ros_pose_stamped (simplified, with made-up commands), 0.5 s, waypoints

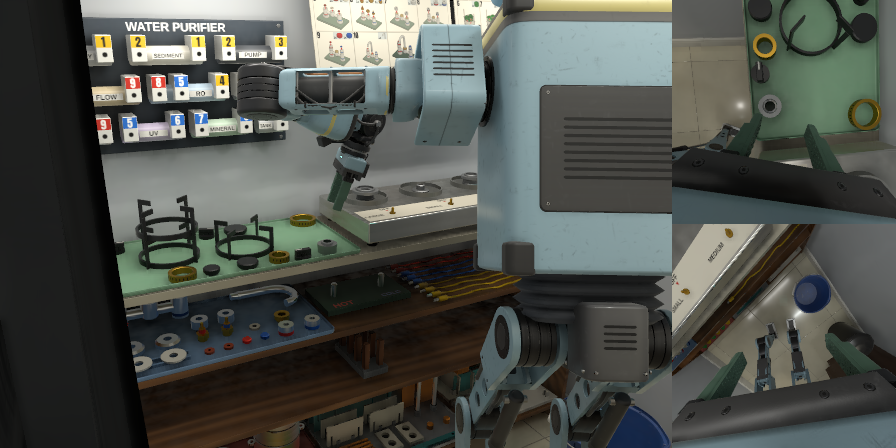R 309 -97 1053, 0 0 -100, 0 -100 0, 110. L 281 449 900, -7 33 -94, 98 22 0, 60. Base. Camera -1009 421 1287, 95 2 -33, 2 -100 1
right_pose: {position: {x: 0.3094, y: -0.0973, z: 1.0533}, orientation: {x: 1.000, y: 0.000, z: 0.002, w: 0.000}}
right_gripper: {position: 0.1100}
left_pose: {position: {x: 0.2807, y: 0.4488, z: 0.9003}, orientation: {x: -0.617, y: -0.768, z: -0.107, w: 0.133}}
left_gripper: {position: 0.0597}
base: {forward: 0.0000, left: 0.0000, turn_left: 0.000}

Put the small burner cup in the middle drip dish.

right_pose: {position: {x: 0.3096, y: -0.0974, z: 1.0524}, orientation: {x: 1.000, y: 0.000, z: 0.001, w: 0.000}}
left_pose: {position: {x: 0.2501, y: 0.4623, z: 0.8428}, orientation: {x: -0.579, y: -0.798, z: -0.098, w: 0.139}}
base: {forward: -0.0003, left: 0.0002, turn_left: 0.000}
